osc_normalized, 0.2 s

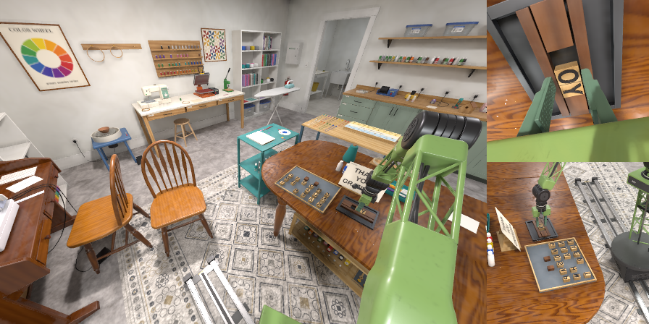R 906 -201 35, 0 0 -100, 92 -38 0, 40. Base. Camera 21 228 879, 75 31 -59, 38 -93 0

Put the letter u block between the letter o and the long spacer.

[0.013, 0.115, 0.063, 0.000, 0.000, 0.000, 0.18, 0.000, 0.000, 0.000]
